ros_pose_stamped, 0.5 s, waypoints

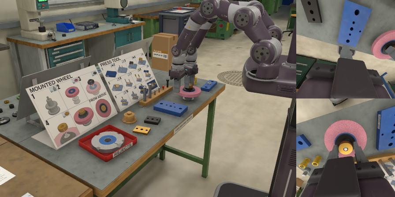R 466 -114 100, 0 0 -100, 23 97 0, 50. L 474 94 140, 0 0 -100, -5 -100 0, 0. Base. Camera 41 1392 711, 39 -82 -42, -91 -42 0
right_pose: {position: {x: 0.4659, y: -0.1136, z: 0.0998}, orientation: {x: -0.115, y: -0.993, z: -0.002, w: 0.001}}
right_gripper: {position: 0.0503}
left_pose: {position: {x: 0.4738, y: 0.0940, z: 0.1403}, orientation: {x: -1.000, y: 0.023, z: 0.000, w: 0.001}}
left_gripper: {position: 0.0000}
base: {forward: 0.0000, left: 0.0000, turn_left: 0.000}

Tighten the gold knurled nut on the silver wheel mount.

right_pose: {position: {x: 0.4658, y: -0.1142, z: 0.1000}, orientation: {x: -0.053, y: -0.999, z: -0.002, w: 0.001}}
right_gripper: {position: 0.0094}
left_pose: {position: {x: 0.4738, y: 0.0941, z: 0.1403}, orientation: {x: -1.000, y: 0.023, z: 0.000, w: 0.001}}
left_gripper: {position: 0.0003}
base: {forward: 0.0000, left: -0.0001, turn_left: 0.000}
